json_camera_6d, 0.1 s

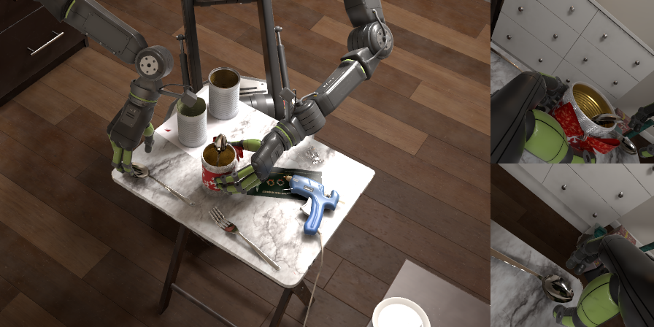R -235 -11 1304, -3 60 80, -55 66 -51, 52, tips 15 14 124, 23 81 125, 6 80 126, -10 41 66, -21 39 60. L -52 3 1292, -97 17 20, -1 -77 64, 76, tips 15 -1 125, 21 -91 126, 4 -92 125, -13 -91 122, -27 -89 109. Camera 1064, 5 -63 -77
{"right": {"position": [-0.235, -0.011, 1.304], "rotation": [0.834, 0.457, -0.309, -0.551, 0.659, -0.512], "gripper": 0.052, "thumb": [0.015, 0.014, 0.124], "index": [0.023, 0.081, 0.125], "middle": [0.006, 0.080, 0.126], "ring": [-0.010, 0.041, 0.066], "little": [-0.021, 0.039, 0.060]}, "left": {"position": [-0.052, 0.003, 1.292], "rotation": [-0.260, -0.613, -0.746, -0.008, -0.771, 0.637], "gripper": 0.076, "thumb": [0.015, -0.001, 0.125], "index": [0.021, -0.091, 0.126], "middle": [0.004, -0.092, 0.125], "ring": [-0.013, -0.091, 0.122], "little": [-0.027, -0.089, 0.109]}}

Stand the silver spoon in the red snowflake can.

{"right": {"position": [-0.235, -0.003, 1.316], "rotation": [0.834, 0.452, -0.315, -0.551, 0.663, -0.508], "gripper": 0.051, "thumb": [0.015, 0.014, 0.124], "index": [0.023, 0.081, 0.125], "middle": [0.006, 0.080, 0.126], "ring": [-0.010, 0.041, 0.067], "little": [-0.021, 0.039, 0.060]}, "left": {"position": [-0.052, 0.003, 1.292], "rotation": [-0.259, -0.613, -0.746, -0.008, -0.771, 0.636], "gripper": 0.061, "thumb": [0.016, -0.011, 0.125], "index": [0.021, -0.086, 0.126], "middle": [0.004, -0.089, 0.125], "ring": [-0.012, -0.089, 0.122], "little": [-0.027, -0.090, 0.109]}}
